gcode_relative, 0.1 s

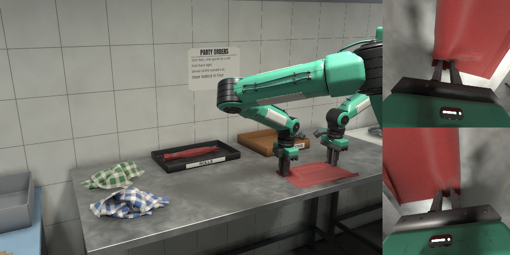R 472 -150 14, 4 -1 -100, 99 -9 4, 20. L 505 107 14, 5 -1 -100, -99 14 -5, 19. Base. Camera -411 1031 567, 85 -46 -27, -48 -88 -3

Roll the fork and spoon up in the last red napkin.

T1 G91 G1 X0.3 Y-0.2 Z0.0 A0.2 B-0.1 C0.0 S17.1
T2 G91 G1 X0.0 Y0.1 Z-0.3 A0.0 B0.0 C0.0 S16.1
